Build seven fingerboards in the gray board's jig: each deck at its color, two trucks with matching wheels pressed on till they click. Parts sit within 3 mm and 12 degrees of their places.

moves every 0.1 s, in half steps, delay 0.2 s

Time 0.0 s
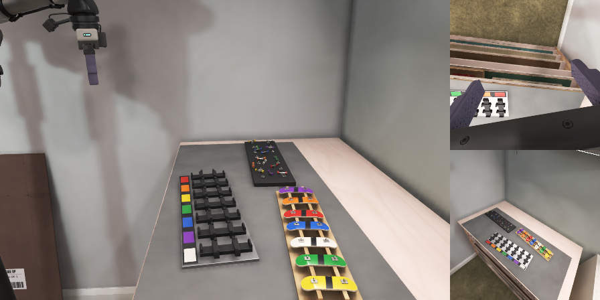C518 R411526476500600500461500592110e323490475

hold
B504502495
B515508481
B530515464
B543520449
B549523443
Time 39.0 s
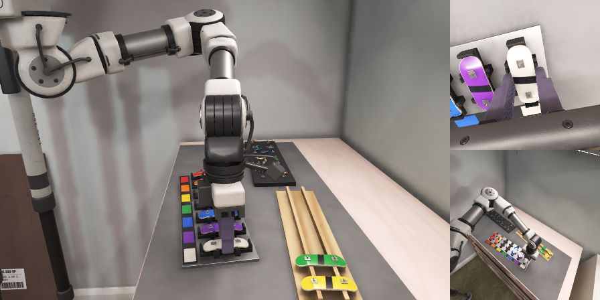C518 R498588378500600500515500401027e488496461

R500500500500500500513
hold
hold
hold
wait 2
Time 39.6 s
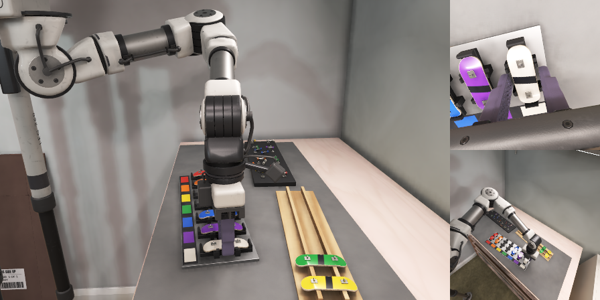C518 R498588378500600500515500401040e488496461

R500494500
R500482500
R508462498500502500497
R520446495500504500500
R547444486500506500500
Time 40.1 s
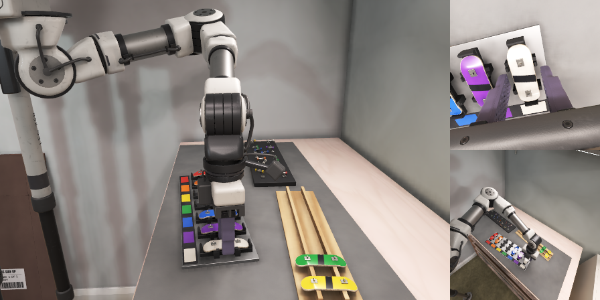C518 R498587378501600500515500401040e487496462

R583456473502510500500
R611474463502512500500
R620492459500514500500
R611504463500514500500
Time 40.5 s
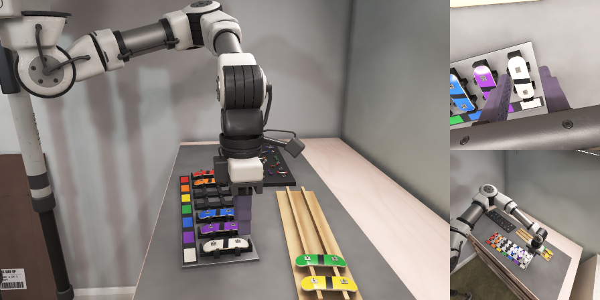C518 R508576375501600500510500401037e488492459

R595514470502512498500
R569520477502510498500
R541526486500510498500
R522522493500506498500
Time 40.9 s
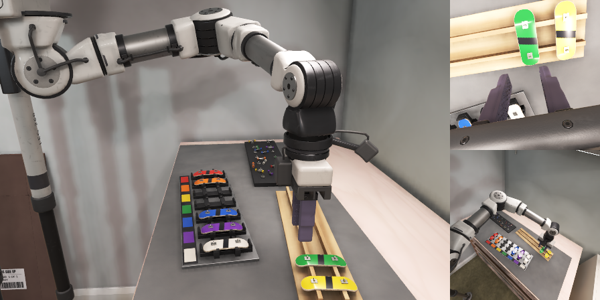C518 R531576368500600501501501400037e493497446

hold
hold
hold
R500516500
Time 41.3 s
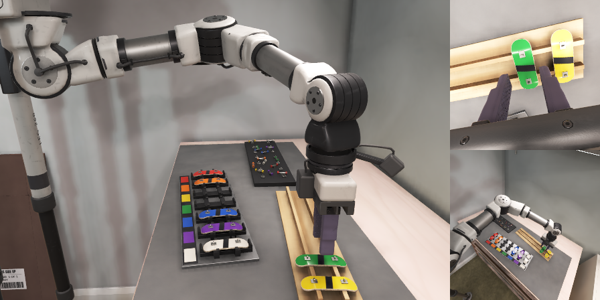C518 R537580366501600501496501400037e495501442

R502532498498502500500
R502536498
R500532500
R500524500
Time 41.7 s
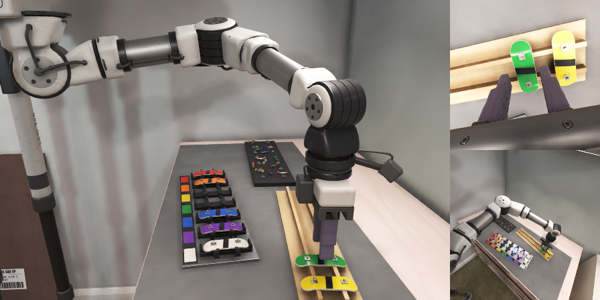C518 R537583366501600501496501400037e495502442

R500516500500498500485
R500508500
R500504500500500500500
R500500500
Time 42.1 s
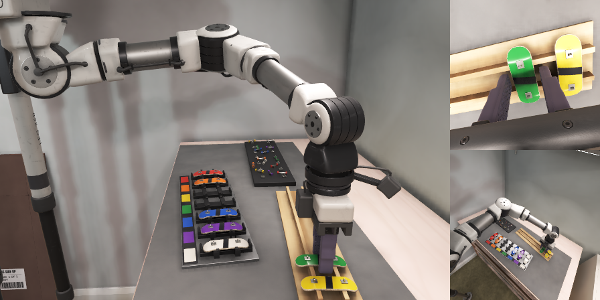C518 R537588365501600500496501400037e495505442

hold
hold
hold
R500490500
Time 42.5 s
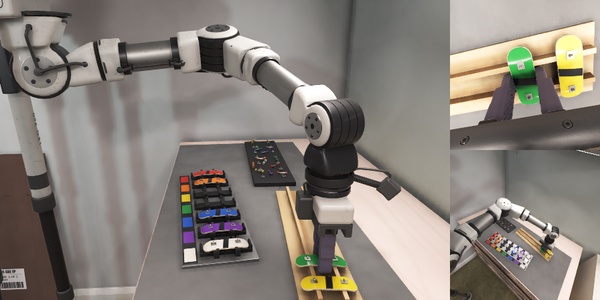C518 R537588365501600500496501400027e495506441

R498478502
R494458508500498500500
R485446519500496500500
R464450546500494500500
R441466572500494502500
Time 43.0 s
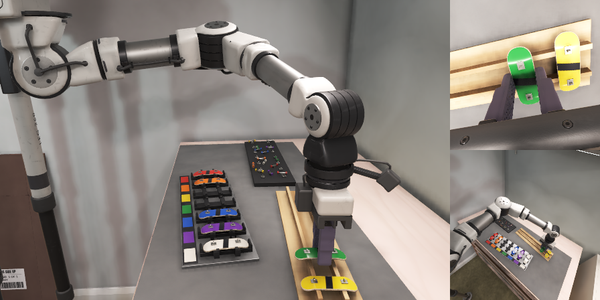C518 R537584366501600500496500400027e495503443

R428482589500494502500
R422494595500492502500
R422500595500492502500
R422500595500492502500
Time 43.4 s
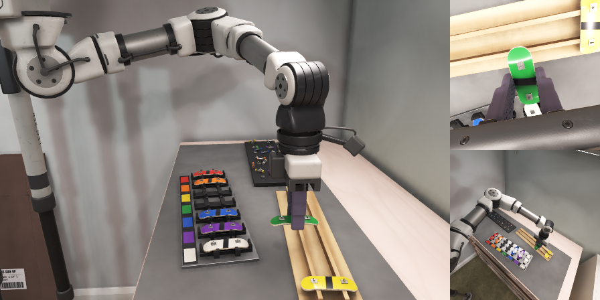C518 R526576379501600500501500400027e489495458

R422502595500492502500
R422502595500492500500
R422506593500492500500
R426510589500492502500
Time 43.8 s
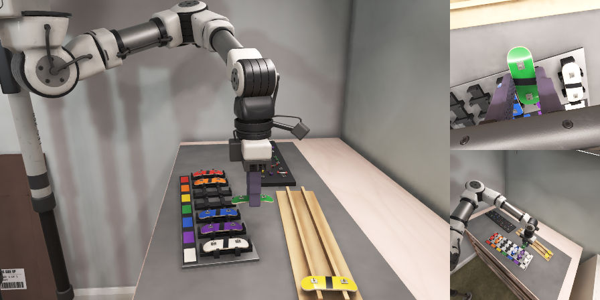C518 R509576399501600500507500400027e476489478

R441524570500492502500e434504559
R460534550500494502500
R479536525500496500500
R492528508500496500500
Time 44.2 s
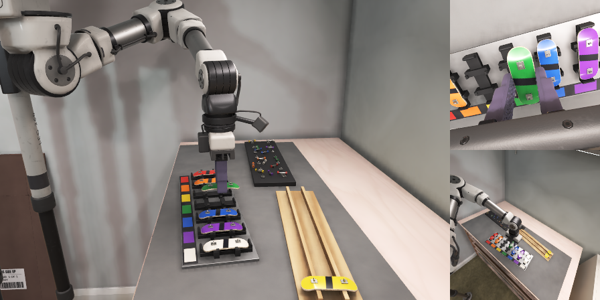C518 R494578417501600500512500401027e459487494

R500516502
hold
R500500500
hold
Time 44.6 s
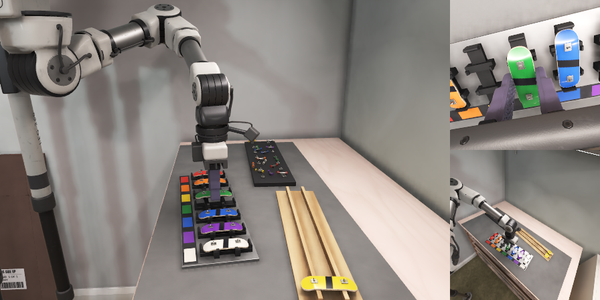C518 R492584420500600500515500401027e457490496

R500500500
R502508500502500500500
R504516500
R504518500
R502514500
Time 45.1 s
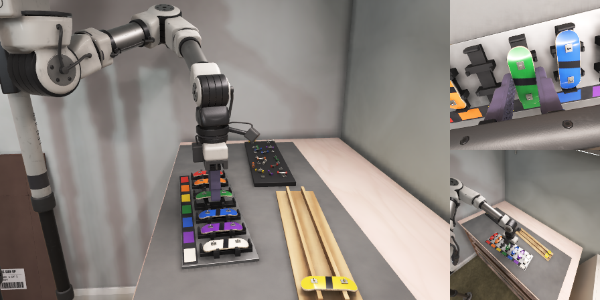C518 R492585420500600500515500401027e458490496

R500510500
R500508500
R500506500
hold
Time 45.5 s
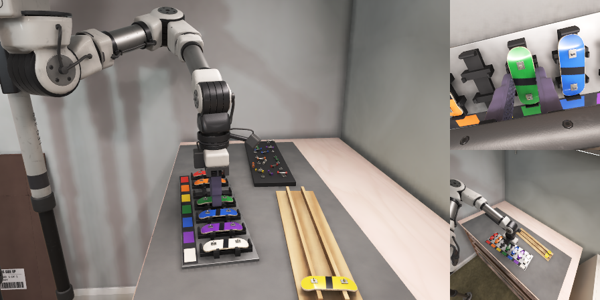C518 R492588420500600501515500401027e459492495

hold
R500500500500500500513
hold
hold
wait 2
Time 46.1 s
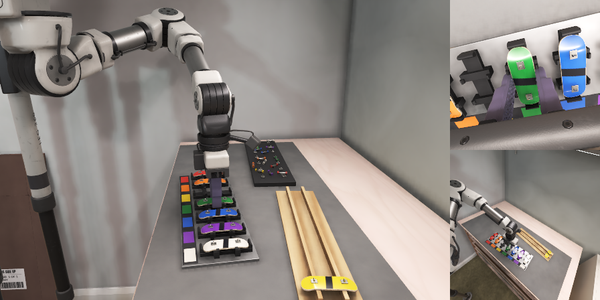C518 R492589420500600501515500401027e460492495

hold
R500494500
R500482500
R504464494500502500497
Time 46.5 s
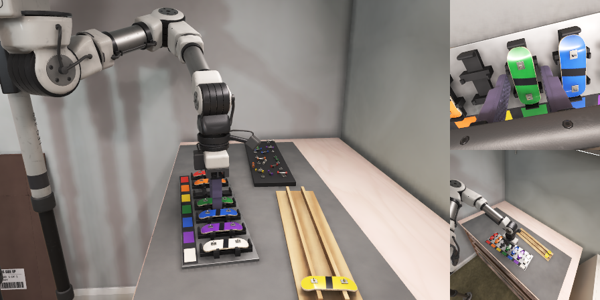C518 R492588420500600500515500401040e460492495

R509446486
R526442461500504500500
R547454426500506500500
R562474401502508500500
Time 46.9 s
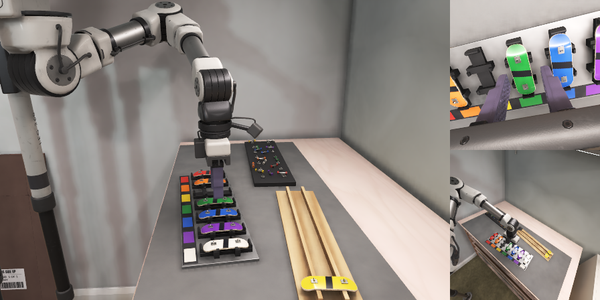C518 R494580418500600500514500401038e459488495

R568490391502508500500
R570498391500508500500
R570500391500508498500
R570500393500508498500
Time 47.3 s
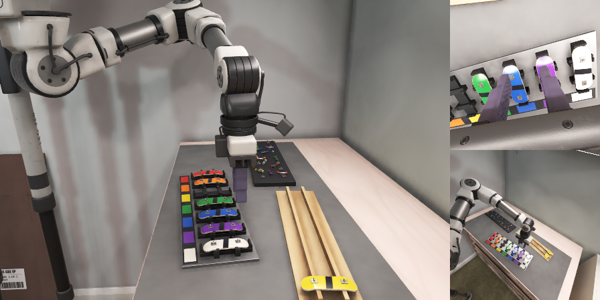C518 R509575395500600501508501400037e478489475

R570500391500506498500
R570502391500506500500
R570502391500508498500
R564506401502508498500
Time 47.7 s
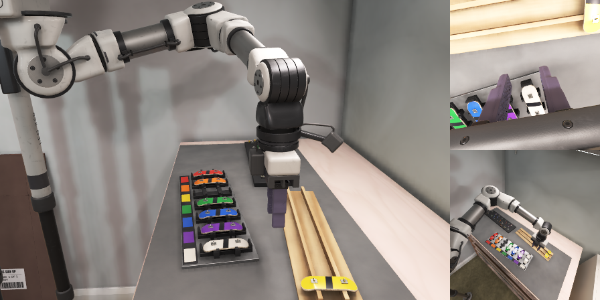C518 R522575375501600502503502400037e488493458

R555512418502508498500
R540520440500506498500
R527524465498504498500
R513522483500504498500
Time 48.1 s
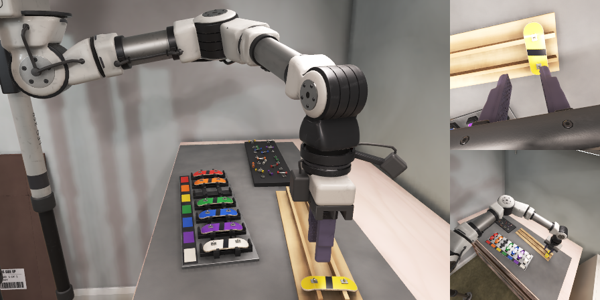C518 R534576355501600503498503400037e495498435

hold
hold
R502500502
hold
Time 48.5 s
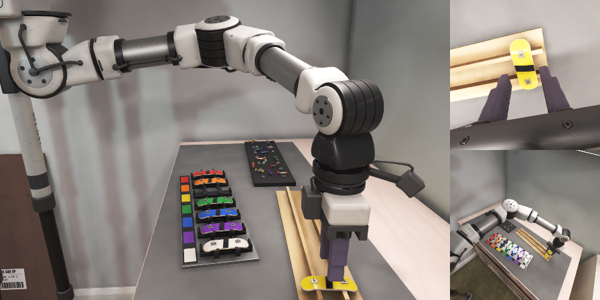C518 R536580352501600503495503400037e496502429

R500508502498500500500
R500520502494500502500
R500528502
R500530500
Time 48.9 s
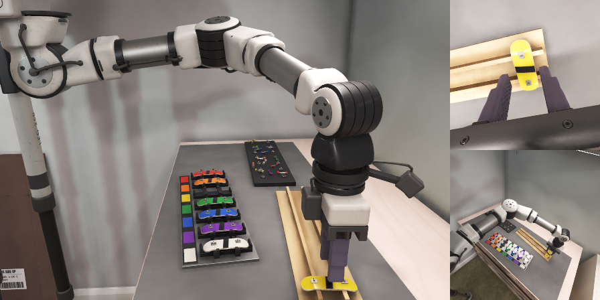C518 R536581352502600502495502400037e496502429

R500528498
R500522500
R500512502500498500485
hold
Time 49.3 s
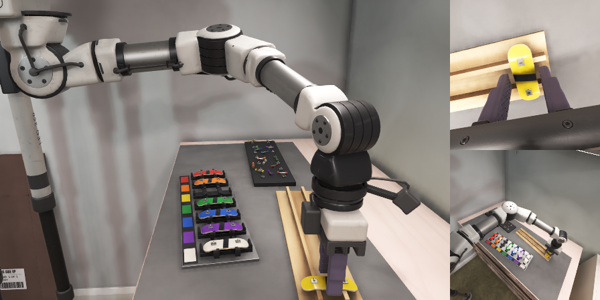C518 R536587352501600500495500400037e497506430

hold
hold
hold
hold
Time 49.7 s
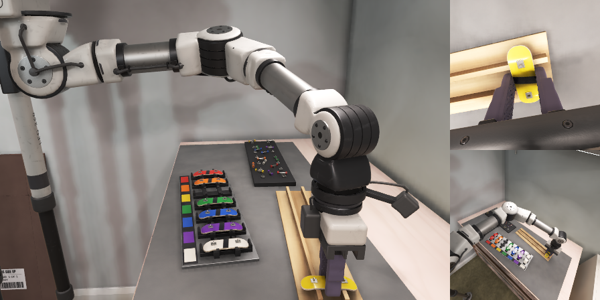C518 R536588352501600500496500400027e497507430

R500494500
R500484500
R496466506
R491448516
R476446543500496500500
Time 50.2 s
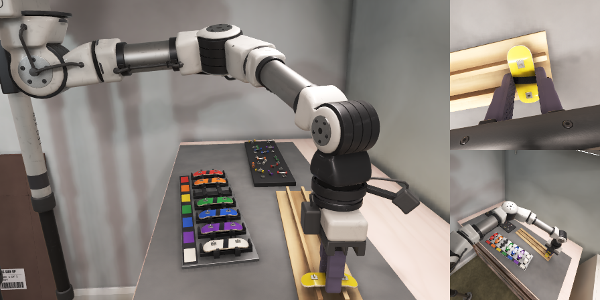C518 R536586352501600500496500400027e497506430

R457460580500494500500
R442480606500494500500
R435492617500494502500
R433498619500492502500
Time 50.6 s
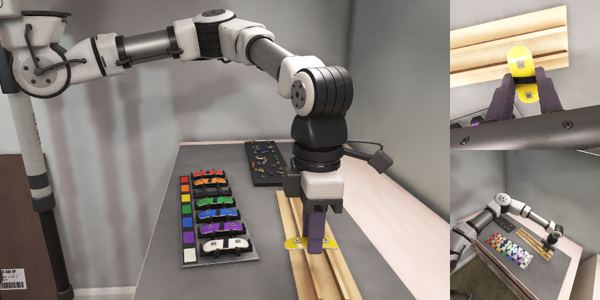C518 R530576364502600500499500400027e494498441

R433502619500492502500
R431502619500494502500e433484615
R431500619500494502500
R433500619500494502500
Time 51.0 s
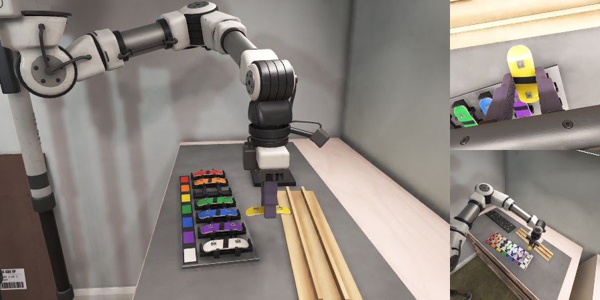C518 R516576389501600500504500400027e484492466

R433502619502494502500
R435504617502492502500
R435506617500492500500
R442514602500494500500
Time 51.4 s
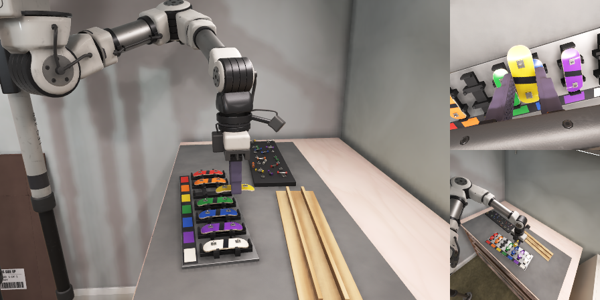C518 R501576414501600500508500400027e466488488

R455528578500494502500
R474536547500494502500
R489536520
R498524506502498500500
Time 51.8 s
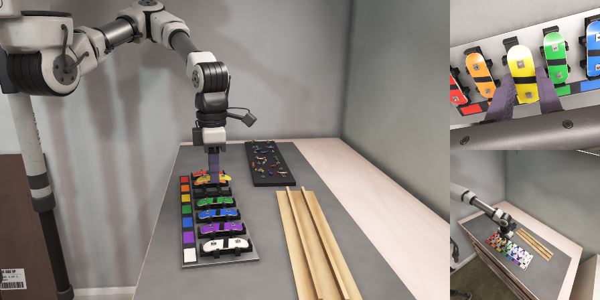C518 R490580433500600500514500401027e446486502

hold
hold
hold
R500508500
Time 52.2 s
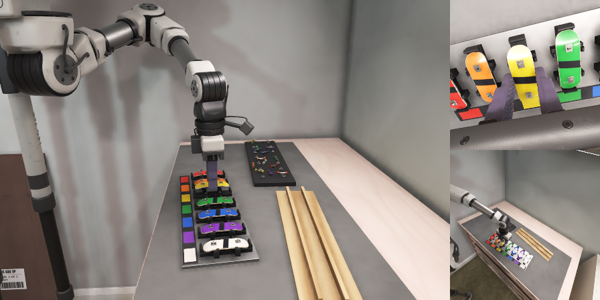C518 R490584434500600500515500401027e445488503

R502514498
R502516498
R502514500
R500512500
R500510500
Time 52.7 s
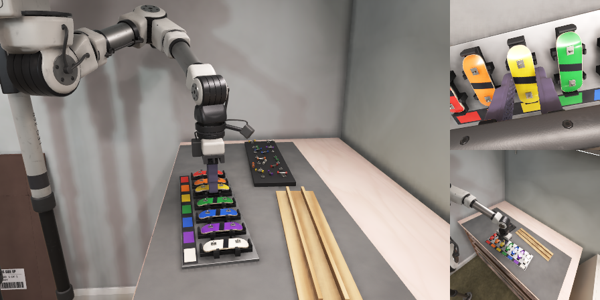C518 R490587434500600500515500401027e446490503

hold
hold
R500500500
hold
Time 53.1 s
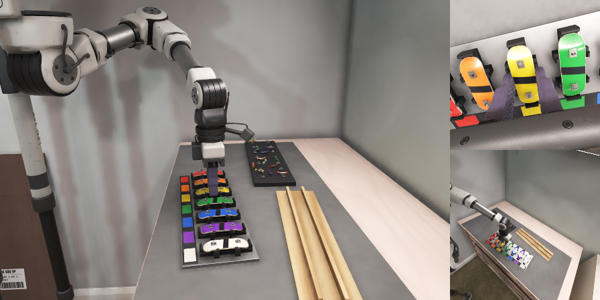C518 R490588434500600500515500401027e446491503

hold
hold
R500500500500500500513
hold
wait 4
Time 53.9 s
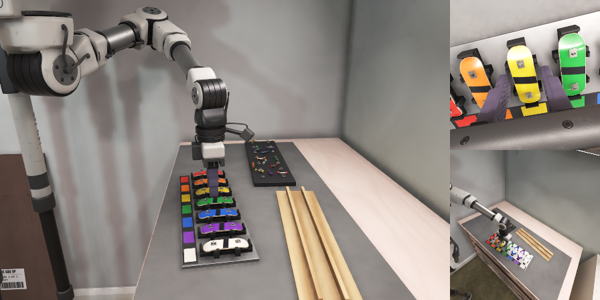C518 R490588434500600500515500401040e446491503

R500496500
R500488500
R502474502500498500495
R508456508
R527446519500496500500
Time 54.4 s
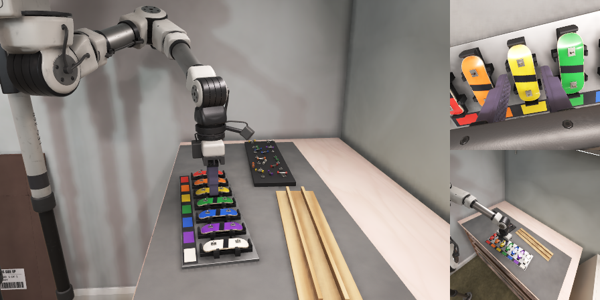C518 R490586434500600500515500401040e446490503

R554452538500494500500
R576466555500492500500
R587484564500492500500
R591496564500494500500
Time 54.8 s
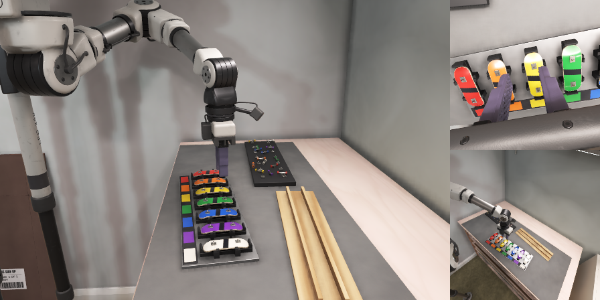C518 R498576440500600500518500402035e443485503

R591502564500494500500
R585506563500492498500
R572514553500492498500
R556518540502494498500
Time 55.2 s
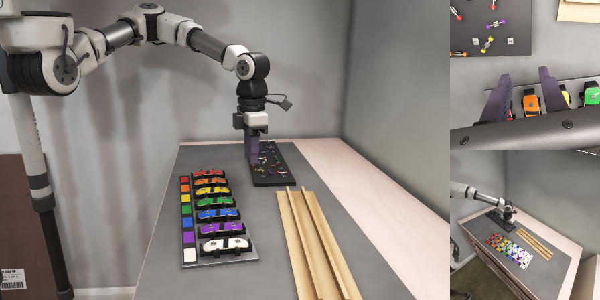C518 R517575454500600500523500403035e445488503

R535522525502494500500
R516520511
R506512504
hold
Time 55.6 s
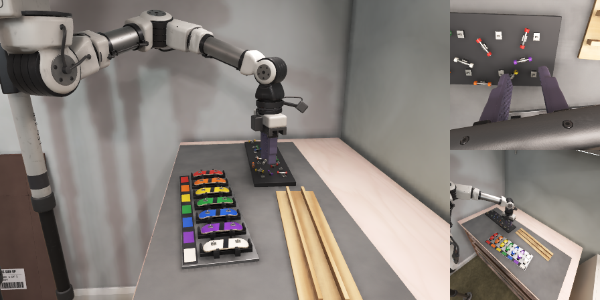C518 R527579461500600500528500404035e450493501

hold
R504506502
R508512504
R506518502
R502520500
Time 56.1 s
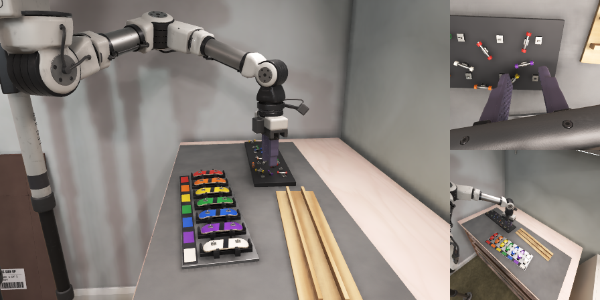C518 R527580462500600501528501404035e451494501

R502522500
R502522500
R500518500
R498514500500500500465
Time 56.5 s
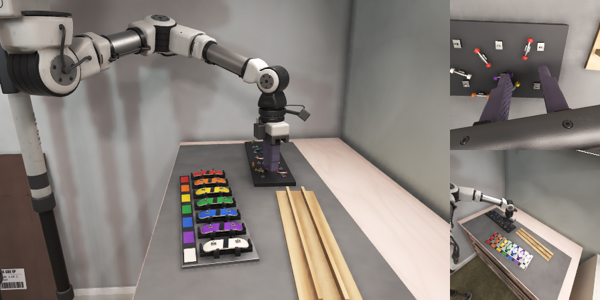C518 R528585462500600501528501404035e453496501

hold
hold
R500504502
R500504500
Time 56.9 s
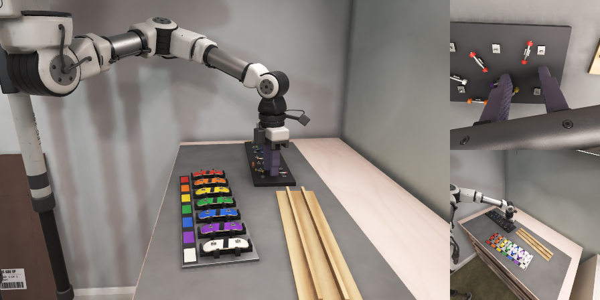C518 R528587462500600501528501404035e453498501

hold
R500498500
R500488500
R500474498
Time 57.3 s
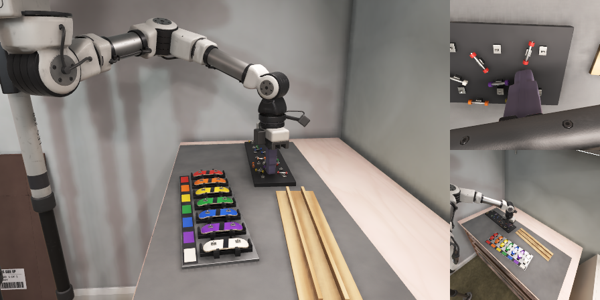C518 R528588462500600501528501404000e453498501

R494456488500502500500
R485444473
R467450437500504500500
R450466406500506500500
